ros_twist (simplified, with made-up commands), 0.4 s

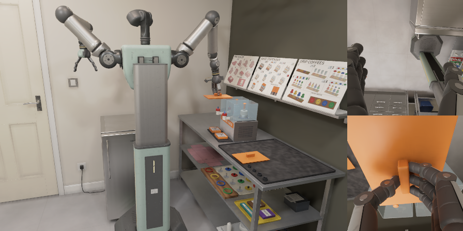R 193 -599 376, -1 -17 -99, 99 -11 1, 10, tips 0 -15 144, 23 13 146, 0 12 146, -23 12 146. L 393 401 563, 0 0 -100, 0 -100 0, 126, tips 0 76 145, 23 -74 147, 0 -74 147, -23 -74 147. Base. Camera -1556 264 728, 93 -26 -27, -27 -96 1

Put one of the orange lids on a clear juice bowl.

right_twist: {linear: {x: 0.110, y: -0.205, z: 0.019}, angular: {x: 0.00, y: 0.00, z: 0.00}}
right_gripper: {position: 0.000}
right_thumb: {thumb_x: 0.000, thumb_y: 0.000, thumb_z: 0.000}
right_index: {index_x: 0.000, index_y: 0.000, index_z: 0.000}
right_middle: {middle_x: 0.000, middle_y: 0.000, middle_z: 0.000}
right_ring: {ring_x: 0.000, ring_y: 0.000, ring_z: 0.000}
left_twist: {linear: {x: -0.003, y: -0.003, z: 0.002}, angular: {x: 0.00, y: 0.00, z: 0.00}}
left_gripper: {position: 0.126}
left_thumb: {thumb_x: 0.000, thumb_y: 0.000, thumb_z: 0.000}
left_index: {index_x: 0.000, index_y: 0.000, index_z: 0.000}
left_middle: {middle_x: 0.000, middle_y: 0.000, middle_z: 0.000}
left_ring: {ring_x: 0.000, ring_y: 0.000, ring_z: 0.000}
cmd_vel: {linear: {x: 0.000, y: 0.000}, angular: {z: 0.000}}
